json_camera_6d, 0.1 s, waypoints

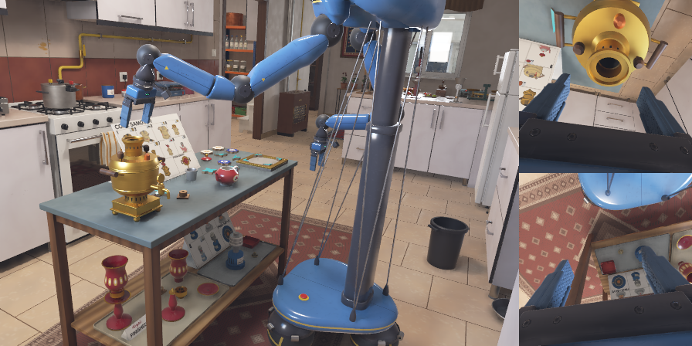R 288 -36 1936, -9 94 33, -52 23 -82, 94. L -421 -176 1307, -32 86 40, -42 25 -87, 92. Base. Camera 1330, 5 -95 -30
{"right": {"position": [0.288, -0.036, 1.936], "rotation": [0.852, 0.243, -0.464, -0.516, 0.234, -0.824], "gripper": 0.094}, "left": {"position": [-0.421, -0.176, 1.307], "rotation": [0.849, 0.449, -0.279, -0.421, 0.253, -0.871], "gripper": 0.092}, "base": [0.000, 0.000, 0.000]}

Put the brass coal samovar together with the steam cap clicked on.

{"right": {"position": [0.288, -0.035, 1.936], "rotation": [0.852, 0.243, -0.464, -0.516, 0.234, -0.824], "gripper": 0.094}, "left": {"position": [-0.421, -0.176, 1.308], "rotation": [0.849, 0.449, -0.279, -0.421, 0.253, -0.871], "gripper": 0.092}, "base": [0.002, -0.006, -0.019]}
